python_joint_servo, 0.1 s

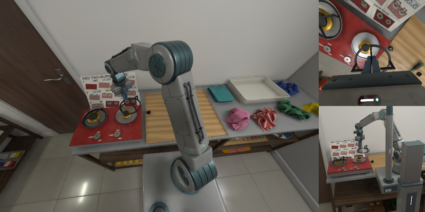R joints -21 31 22 90 -12 61 6, 496 322 254, 0 0 -100, 64 -77 0, 3. Torso joints 553. Base. Camera -1 144 759, 63 -6 -78, -9 -100 0
arm.servo_j([-0.365, 0.535, 0.379, 1.576, -0.211, 1.072, 0.103])
arm.gripper.move(0.003)
torso.move(0.553)
base.move(0.000, 0.000, 0.000)

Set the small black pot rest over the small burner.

arm.servo_j([-0.436, 0.639, 0.384, 1.503, -0.256, 1.051, 0.095])
arm.gripper.move(0.000)
